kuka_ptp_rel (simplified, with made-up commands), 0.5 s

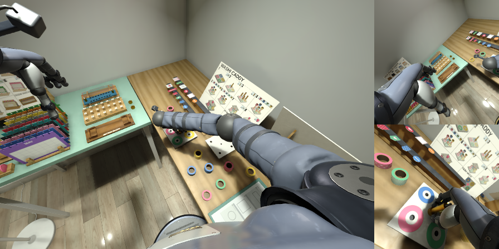R joints 56 10 -83 54 31 -93 126, 592 -155 40, -1 0 -100, 27 -96 0, 13, tips 13 32 124, 24 63 125, 5 58 122, -10 43 56, -22 42 51. L joints 104 50 -72 122 77 -98 69, 472 172 496, 0 0 -100, -100 0 0, 96, tips 15 12 123, 21 -106 124, 4 -106 125, -13 -107 122, -28 -104 102. Torso joints 844. Base. Head -20 52. Camera 118 -26 728, 58 -21 -79, -34 -94 0

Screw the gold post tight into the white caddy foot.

R: PTP_REL {A1 3.27, A2 -13.73, A3 4.96, A4 -29.99, A5 7.20, A6 -1.54, A7 11.05}
R: GRIP(0.5)
R: SET_thumb({thumb_x 1.3, thumb_y 0.6, thumb_z 0.0})
R: SET_index({index_x 0.0, index_y -1.0, index_z -1.4})
R: SET_middle({middle_x 0.1, middle_y 3.8, middle_z 3.0})
L: PTP_REL {A1 0.07, A2 -0.23, A3 -0.03, A4 -0.10, A5 0.00, A6 -0.10, A7 0.09}
